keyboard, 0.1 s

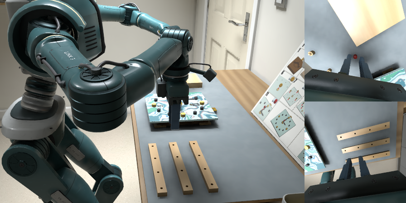R 56 377 708, 0 100 1, 11 1 -99, 21. L 75 460 1178, 0 100 0, 79 0 -62, 24. Base. Camera 498, 0 41 91, 100 0 0

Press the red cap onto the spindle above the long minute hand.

R> x1 L> a1 f2 w1
